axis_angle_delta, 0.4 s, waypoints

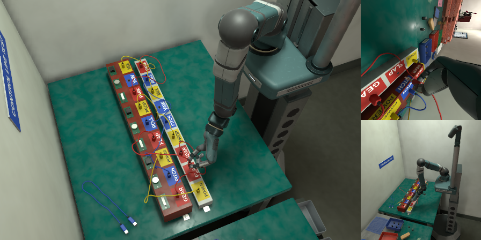R 439 238 121, 75 -17 -64, 6 98 -18, 2, tips 15 35 124, 16 60 126, 7 45 64. Base. Camera 689 729 1226, -21 -51 -83, -92 38 0

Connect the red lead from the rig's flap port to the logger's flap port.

position: -0.1 0.1 -2.6; rotation: 0.18 0.16 0.97 0.4; gripper: 0.0; thumb: 0.1 0.6 -0.2; index: 0.1 -0.6 -0.2; middle: 0.0 0.0 0.0
base: 0.0 0.0 0.0
